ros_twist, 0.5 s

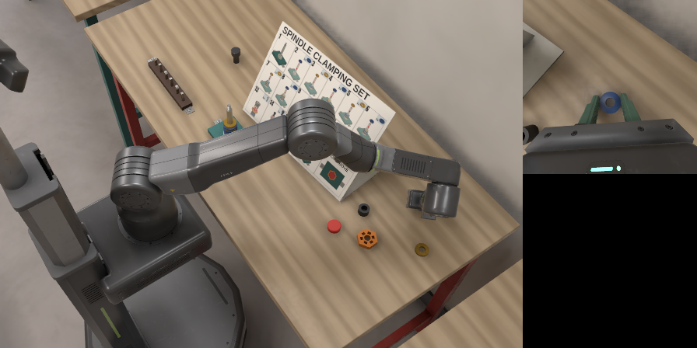R 693 -353 868, 35 38 -86, 73 -69 0, 39. Base. Camera -123 -792 2249, 31 46 -83, 83 -56 0

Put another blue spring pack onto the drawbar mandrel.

twist: {linear: {x: -0.130, y: 0.055, z: 0.076}, angular: {x: -0.04, y: 0.03, z: 0.15}}
gripper: {position: 0.033}
cmd_vel: {linear: {x: 0.000, y: 0.000}, angular: {z: 0.000}}
